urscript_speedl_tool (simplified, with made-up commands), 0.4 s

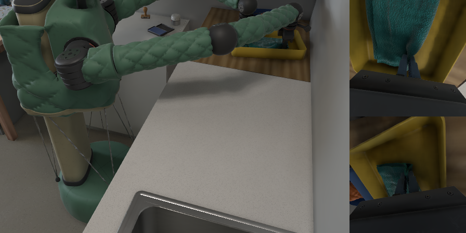R 567 800 1455, 11 95 28, -12 30 -95, 8. L 366 801 1484, 8 99 13, -14 14 -98, 7. Base. Camera 840, 1 66 75, 100 -2 0

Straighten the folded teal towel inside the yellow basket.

right: speedl(in_tool([-0.003, 0.029, 0.016, -0.12, -0.04, 0.00]), a=5)
right: rq_move(239)
left: speedl(in_tool([-0.001, 0.034, 0.020, 0.22, -0.05, 0.01]), a=5)
left: rq_move(245)
set_base([0.000, 0.000, 0.000])
